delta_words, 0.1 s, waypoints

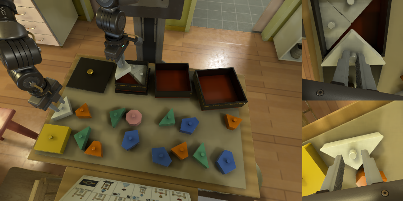R -377 626 302, 0 100 0, 33 1 94, 30. L -123 561 472, 0 100 0, -35 0 -94, 12. Base. Camera 696, 1 89 46, 100 -1 0

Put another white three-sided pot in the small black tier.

R down 8 L right 1 down 11 near 3 close 3 B500500500
